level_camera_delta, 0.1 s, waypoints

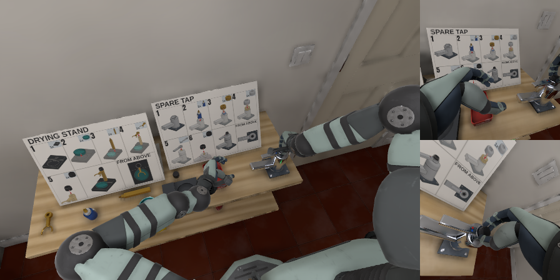R 256 760 471, -1 100 0, 14 0 99, 18, tips 13 25 104, 20 55 106, 5 56 105, -8 34 51. L 41 734 377, 70 65 30, 40 -1 -92, 50, tips 13 -8 105, 20 -71 105, 5 -71 105, -8 -34 55. Base. Camera 909, -2 83 56, 100 3 0

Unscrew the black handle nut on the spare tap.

R500498502502413500486t501508498i499494499m500496498r500501497 L499501500500499500501t500500500i500500500m500500500r500501501 B500500500
